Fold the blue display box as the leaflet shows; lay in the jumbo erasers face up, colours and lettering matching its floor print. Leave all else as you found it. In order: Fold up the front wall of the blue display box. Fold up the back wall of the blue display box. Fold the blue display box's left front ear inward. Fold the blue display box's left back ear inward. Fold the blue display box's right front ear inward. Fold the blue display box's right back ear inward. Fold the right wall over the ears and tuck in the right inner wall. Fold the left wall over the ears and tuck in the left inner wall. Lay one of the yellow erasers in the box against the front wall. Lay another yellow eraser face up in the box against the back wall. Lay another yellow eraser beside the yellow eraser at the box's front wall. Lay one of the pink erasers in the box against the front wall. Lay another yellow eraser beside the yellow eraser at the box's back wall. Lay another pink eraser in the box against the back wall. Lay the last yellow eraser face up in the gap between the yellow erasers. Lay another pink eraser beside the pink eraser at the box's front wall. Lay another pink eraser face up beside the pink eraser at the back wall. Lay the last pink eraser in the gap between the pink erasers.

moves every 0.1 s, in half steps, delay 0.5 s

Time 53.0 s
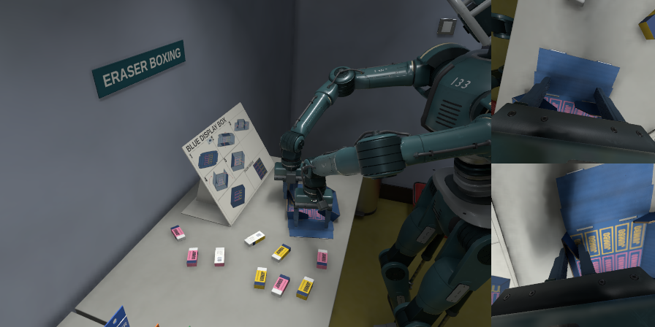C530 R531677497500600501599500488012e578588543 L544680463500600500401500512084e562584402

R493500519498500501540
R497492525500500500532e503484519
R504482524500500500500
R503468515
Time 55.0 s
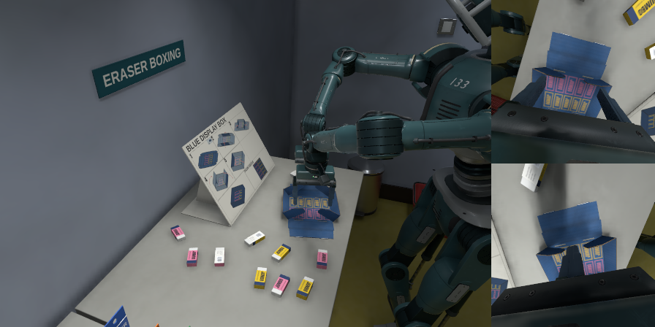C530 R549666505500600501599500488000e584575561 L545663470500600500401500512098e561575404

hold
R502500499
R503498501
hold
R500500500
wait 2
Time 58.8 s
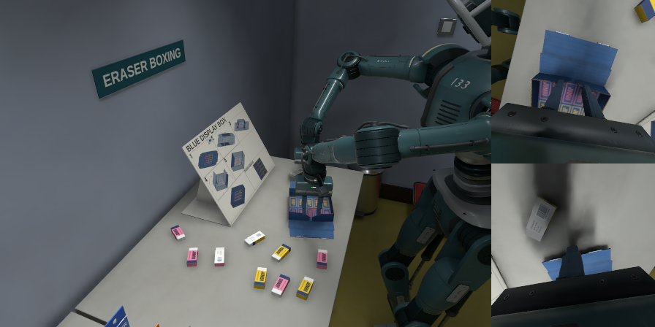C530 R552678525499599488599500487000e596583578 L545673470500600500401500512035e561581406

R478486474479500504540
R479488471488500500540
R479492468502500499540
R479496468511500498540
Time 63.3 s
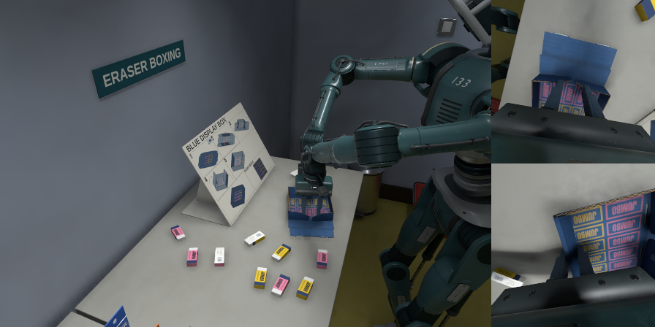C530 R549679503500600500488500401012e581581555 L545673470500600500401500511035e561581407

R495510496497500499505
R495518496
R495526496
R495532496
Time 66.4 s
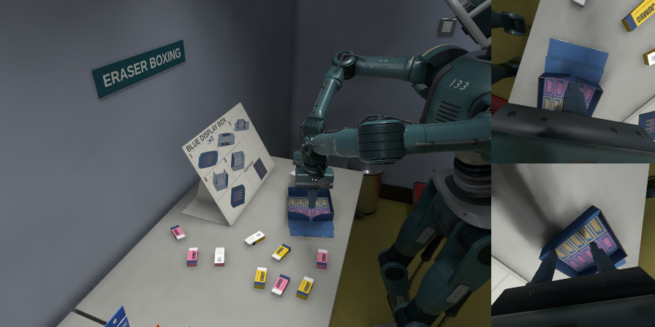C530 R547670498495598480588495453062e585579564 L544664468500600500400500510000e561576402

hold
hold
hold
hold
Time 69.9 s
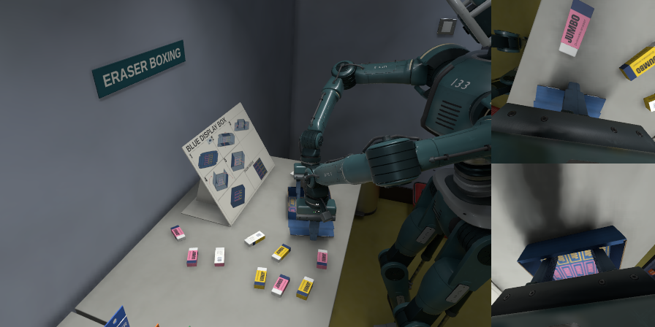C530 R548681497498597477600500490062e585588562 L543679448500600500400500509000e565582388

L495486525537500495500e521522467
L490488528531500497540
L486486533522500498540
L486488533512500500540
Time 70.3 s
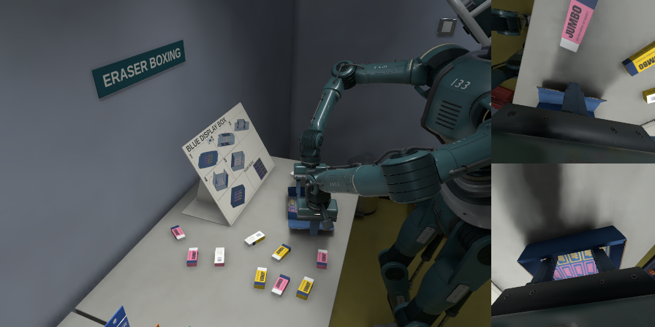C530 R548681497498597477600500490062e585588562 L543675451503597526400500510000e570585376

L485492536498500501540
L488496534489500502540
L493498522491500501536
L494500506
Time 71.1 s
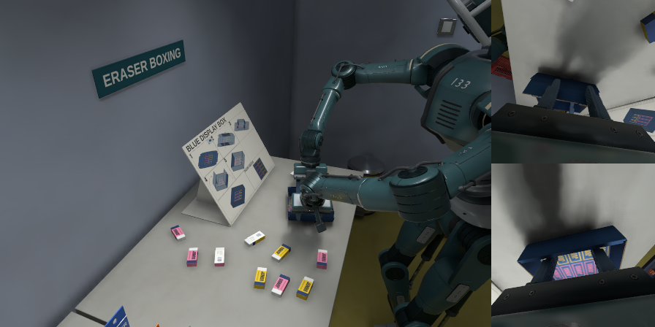C530 R548681497498597476600500490062e585587562 L540670463505588548401500510058e570588377

L497504502
hold
hold
hold
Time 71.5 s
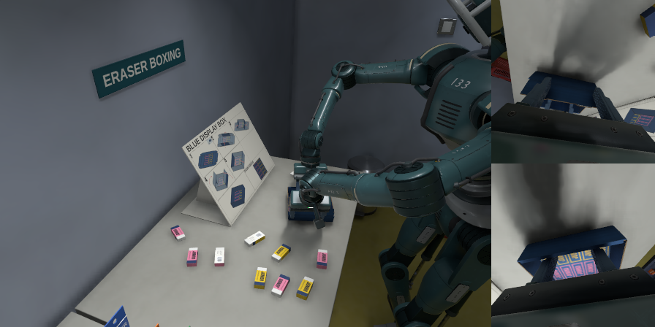C530 R548681497498597476600500490062e585587562 L540670463505588547401500510080e570588378

L496502500481484481500
L496504500463472465500e467476571
L495508508454478463500
L498510511457490466500
L500508519458496472500
L500506526462492482500
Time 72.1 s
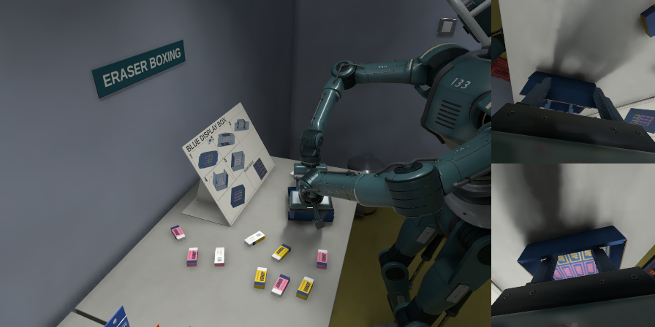C530 R548681497498597476600500490062e585587562 L540670463505588547401500510080e570589378

L502504525474476505500
L504504524486462526500
L504504524492460529500e497460502
L505506526494468520500e498468516
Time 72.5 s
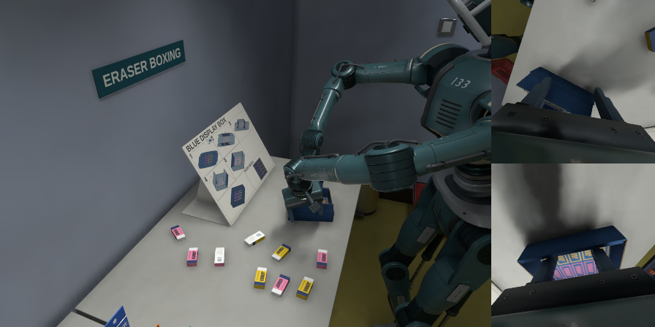C530 R548681497498597476600500490062e585587562 L540671464526595518404528491081e562586401

L502510518493478519500
L502514506490486521500
L505518497491482515500
L509522492495470508488
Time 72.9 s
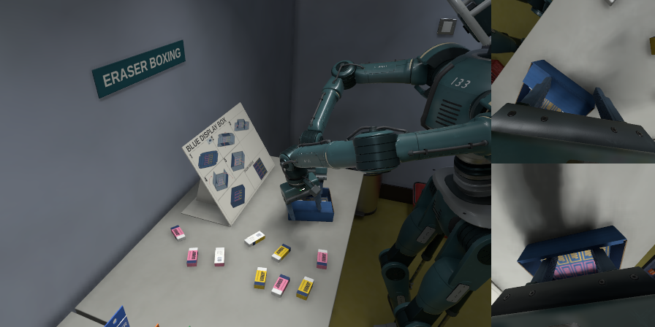C530 R548681497498597477600500490062e585587562 L541671469518598506407518468080e561581408

L511524488499458503500
L511524488498448501472e500522486
Re498510497 L507522493500438500500e502524489
L504518495499430498475e501514497
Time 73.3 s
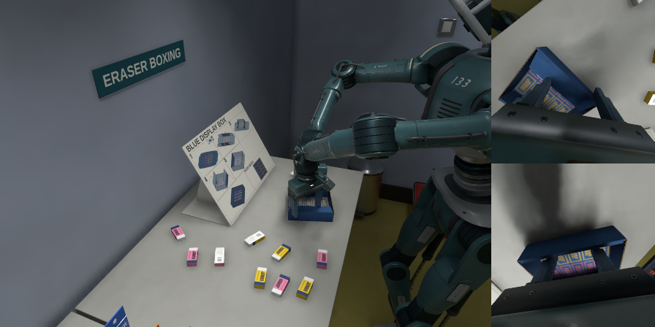C530 R548681497498597476600500490062e585587562 L542673472504600502411504454080e561578411

L499510498500428500500e500500504
R501522502 L497510499500430500482e500500504
L494504499500446500500
L493502493497462499480
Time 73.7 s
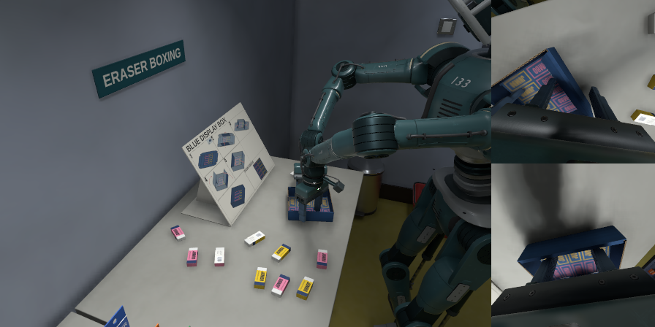C530 R548681497497597476600500490062e585588562 L544677471499600501428500430060e561579411

L493500493498480501500
hold
L493504497500498500500
L495504503500500500497
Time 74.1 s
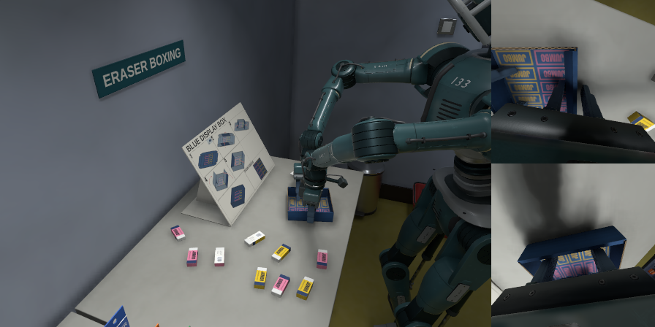C530 R548681497497597476600500490062e585587561 L546679471500600501478501403025e561580411

L495504503500500500500
hold
L495504503500500500505
hold
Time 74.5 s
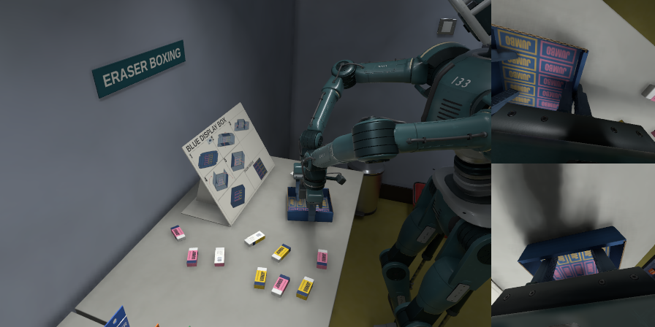C530 R547681497497597476599500490062e585587561 L545678470499600500490500400006e561580410

hold
hold
hold
L495510503
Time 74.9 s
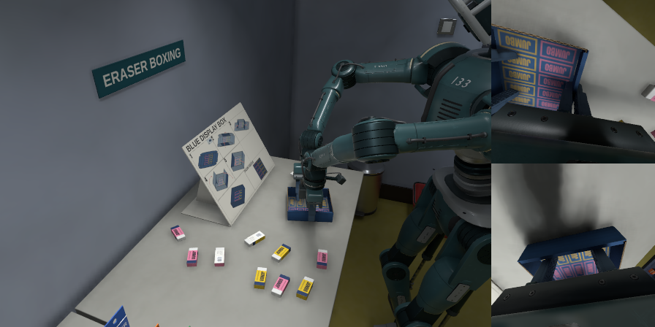C530 R547681497497597476599500490062e585587561 L545678470500600500490500400006e561580411

L495518503
L495526503
L495532503
L495532503e502530499
L497528502e502522499
Le501516502
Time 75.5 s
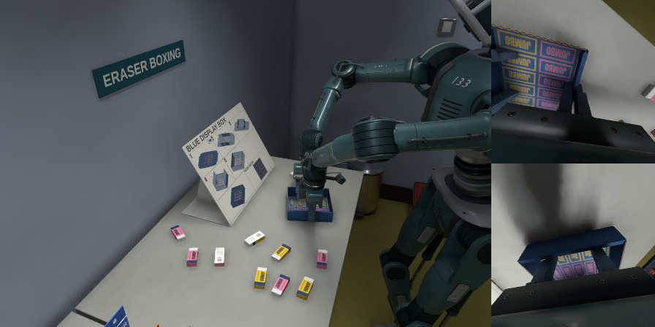C530 R547681497497597476599500490062e585587561 L545678470500600499490499400006e561580411

hold
hold
hold
L497510502502500499520
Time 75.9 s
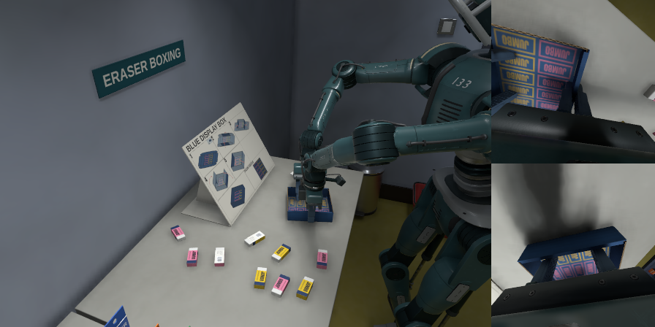C530 R547681497497597476599500490062e585587561 L545680470499600500490500401007e561582411

R503520501 L494498502502500499528
R500508500 L494484502
R496496498 L497470502501500497525
R496480498 L498458501
R497466499 L499452498500500500511
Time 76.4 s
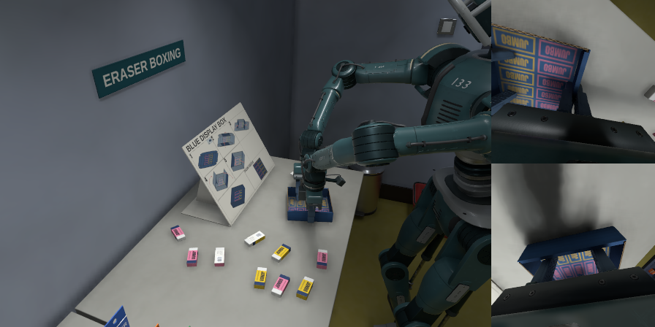C530 R547681497497597476599500490062e585587561 L545680470499600500490499400006e561582411

R500458500 L500452496
R499458503502500499488 L499460491e501468487
R502456518515500497500 L500464488
R504458536527500497500 L498468489
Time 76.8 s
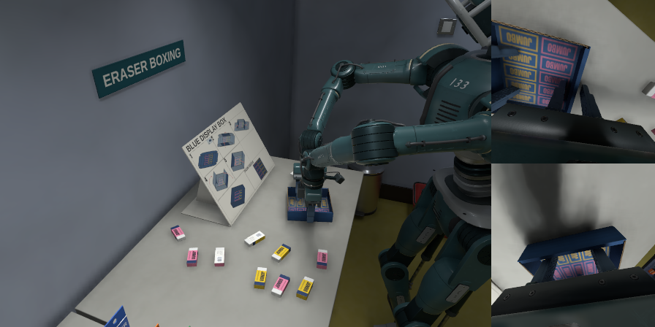C530 R547680496498597476600500490062e585586562 L544676470500600500490500400037e561579408

R504466540531498497500e489452483 L501482494e502490492
R505478537529500498500 Le501496497
R502490522518500498500 L500502500
hold
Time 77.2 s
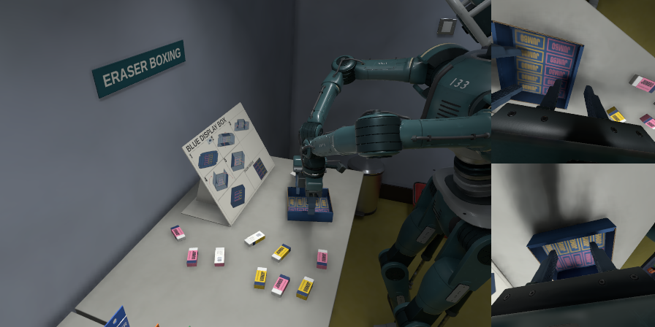C530 R547671497498598478600500490056e585580563 L544666468500600500490500400044e561572405

R500502500502500499500
hold
hold
hold
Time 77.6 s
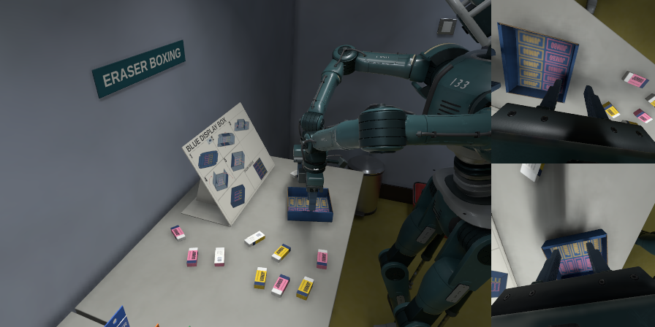C530 R548664505499600499600501490050e583572560 L544662467500600500490500400044e562570404

hold
L500500500
L502500499
hold
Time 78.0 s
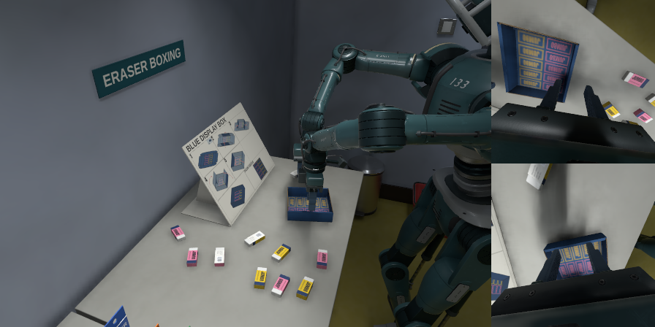C530 R548664505500600501600500490050e583572560 L544662467500600500490500400044e561571404

hold
L499500498
hold
L500500496500498500500
L495502470500484500500
L486506438500468500500
L480508406500452500500e514492426
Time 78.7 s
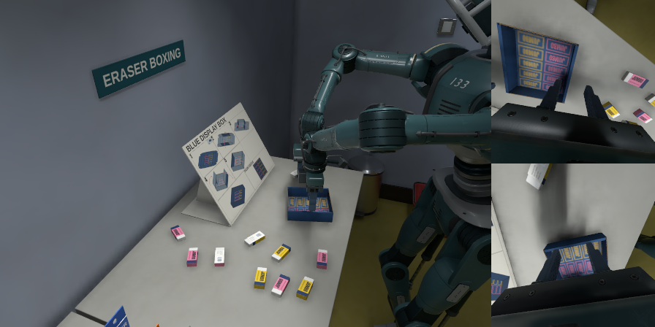C530 R548664505500600501600500490050e583572560 L544662467500600500490500400044e561570404

L475510385500440500500
L474510376500436500500e532510398
L475510373500434500500e537518402
L473510374500434500500e540520412
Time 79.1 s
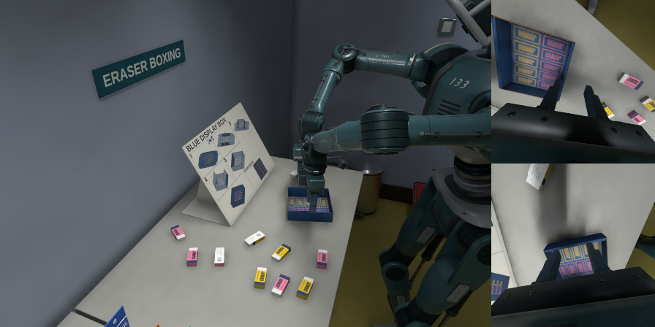C530 R548664505500600500600500490050e583572560 L543662463500600500499500400044e562570401

L472510375500436500500e545524418
L474512376500438500500
L475512385498440501500
L484520417498456501500
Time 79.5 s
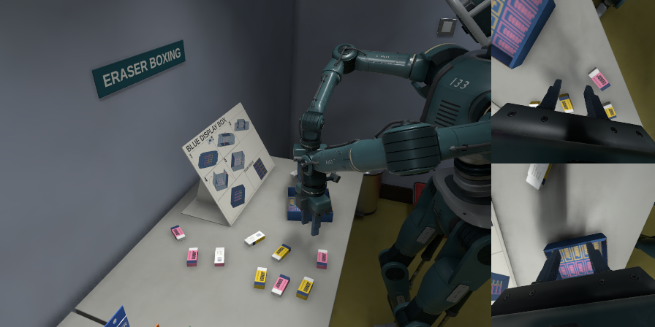C530 R548664505500600500600500490050e583572560 L537665434500600500548500412044e569571378

L491528453500476500500
L494520480
hold
L500500500498500501500
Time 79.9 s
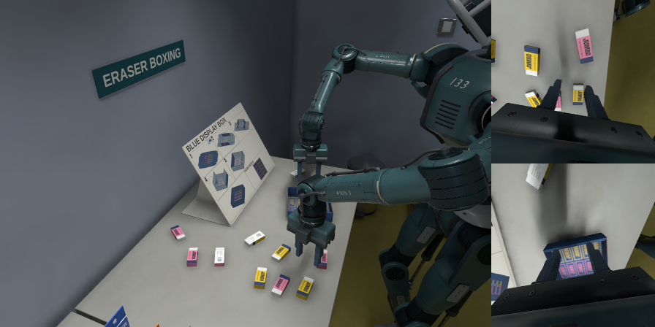C530 R548664505500600501600500490050e583572560 L531667408500600500583501444044e579575362

hold
hold
hold
L497518499500500500496
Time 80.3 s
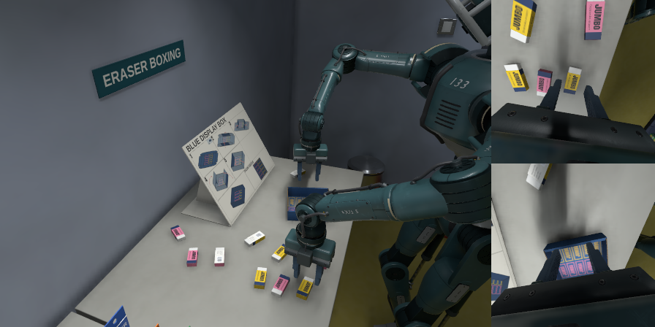C530 R548664505500600500600500490050e583572560 L530671401500600501588501453044e580578360

L496536498
L497540499
L498532501e488510515
L500518500e492500510
Le500502500
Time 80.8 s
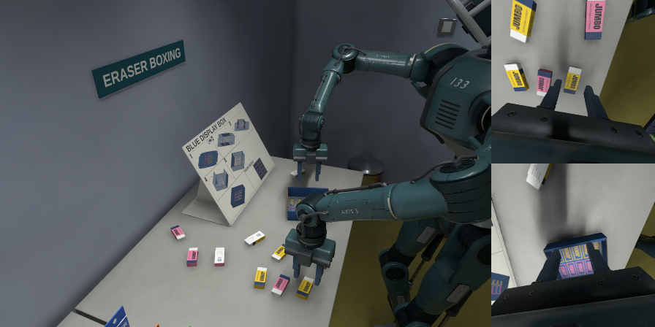C530 R548664505500600501600500490050e583572560 L530671401499600500588501453044e580578361

hold
L500498500500500500482
L500498500
hold
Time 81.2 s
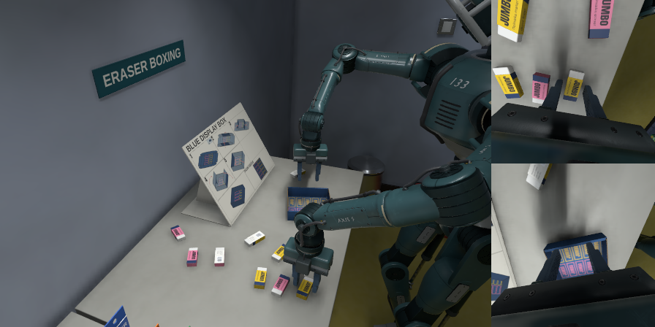C530 R548664505500600501600500490050e583572560 L529678401500600500589500453040e578581363

hold
hold
hold
R498504530500482500530 L500472500499500498496
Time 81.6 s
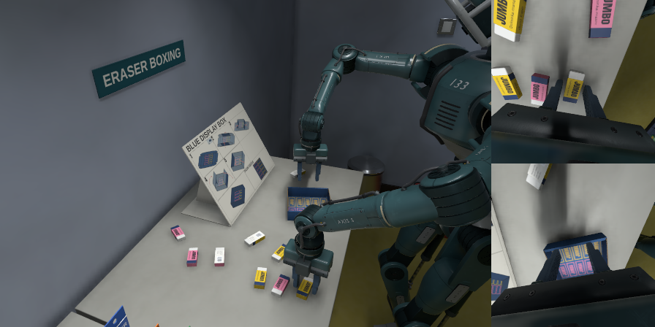C530 R548664505500600500600500490050e583572560 L529679401499600500588501453030e578581363

R495506563500462500500 L502442503499504498500
R492508594500446500500e534504556 L507434526500522500500
R489510612498434501500e543500563 L515446552502544499500
R487512620499430503500e546502560 L522468581502568499500e479480526
R487514613501432502500e543506551 L529488600500586500500
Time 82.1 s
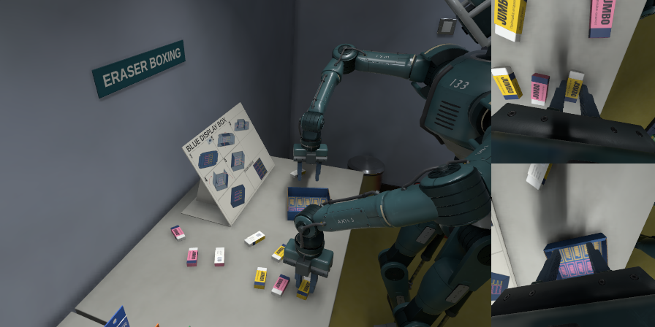C530 R547664506500600500600500492050e584572561 L529678401500600500588500453025e579580362

R492522579501452502500 L532496608500592500500
R495528544500474500500 L533498610500594500500
R496518517500488500500 L532498608502594499500
L533498610502594499500e464500573
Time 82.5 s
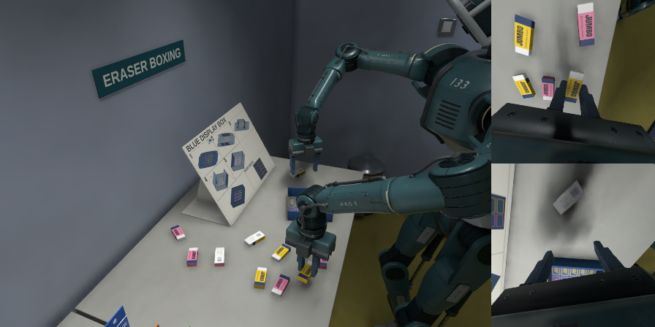C530 R546666527500600500594500534080e593573574 L532666409500600500575500434025e578574363

L535498609500594500500e465500582
L532496608500594500500e471504583
L532496608502594499500e476504587
L532496608502594499500
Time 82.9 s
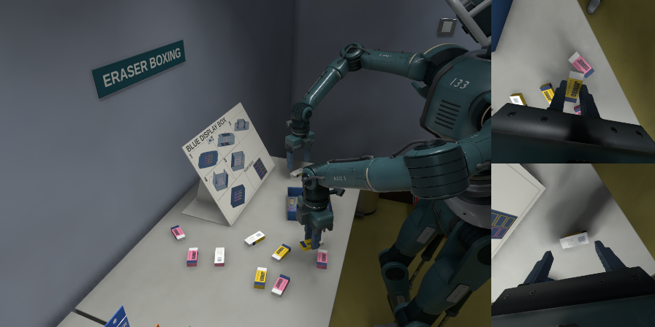C530 R544671542500600500579500561080e596576579 L539665432499600500515500401025e570575376

L531496611500596500500
L533498610500596500500
L533498605500594500500e499510591
L530500597502586499500e505508585
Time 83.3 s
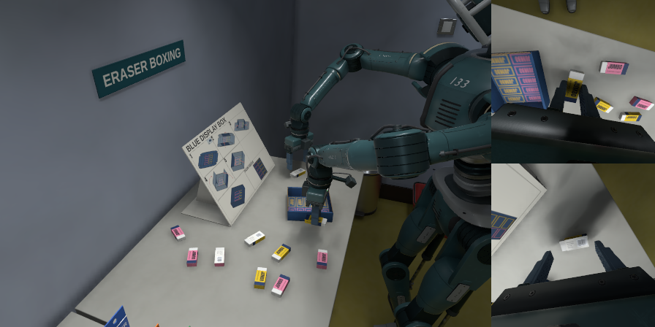C530 R544671542500600500579500562080e596576578 L545664453500600500454500411025e564575389

L520512568500560500500
L512524537501532502500
L504518514503512501500
hold
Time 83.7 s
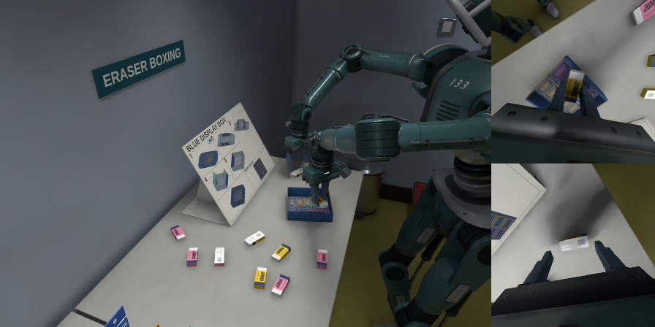C530 R544671542500600500579500561080e596576579 L552664477500600500407500463025e561577409

L499500498500500500500
L500500500
hold
hold
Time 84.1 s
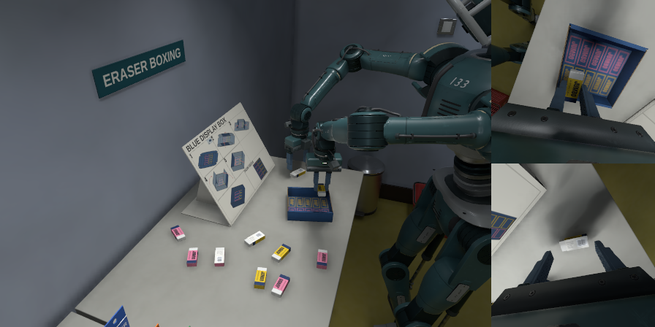C530 R544671542500600500579500561080e596576578 L557667493500600500400500510025e562581424

hold
R503522501500500500495 L503520501
R506544501500502500500 L504538502
R504546502 L503540505
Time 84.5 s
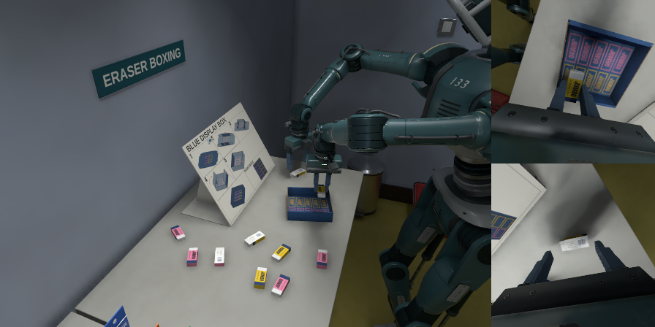C530 R544671542500600500579500561080e596576578 L557667493500600500401500510025e562581424

R500534500500500500482 L500530504
R500518500 L501524502
L501522502500500500510
L501514502500500500507
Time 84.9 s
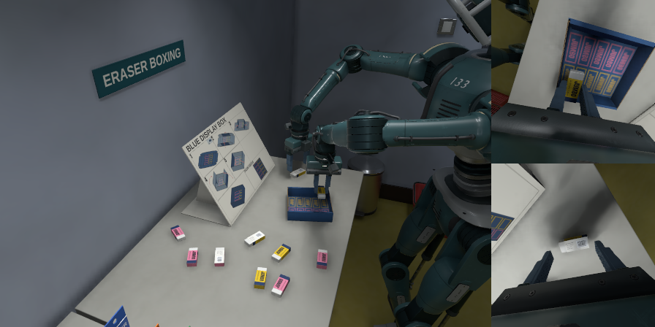C530 R544674542500600500579500561076e596577578 L558670493500600500401500510025e562582424

hold
hold
hold
hold
